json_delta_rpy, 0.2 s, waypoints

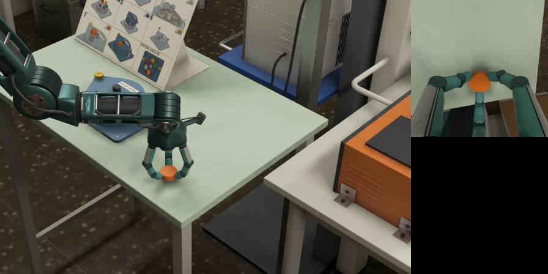R 489 -153 907, 1 0 -100, -48 -88 0, 36, tips 0 -26 152, 23 13 152, -24 14 152. Base. Camera -87 -1269 1979, 41 68 -61, 86 -51 1

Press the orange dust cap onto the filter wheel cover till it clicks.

{"arm": {"position": {"x": -2.2, "y": 14.6, "z": 22.0}, "rotation": {"roll": -0.8, "pitch": -5.5, "yaw": 0.0}, "grip": 0.14, "thumb": {"thumb_x": 0.0, "thumb_y": 15.0, "thumb_z": -6.0}, "index": {"index_x": -17.7, "index_y": -10.8, "index_z": -8.8}, "middle": {"middle_x": 18.8, "middle_y": -10.9, "middle_z": -8.9}}}
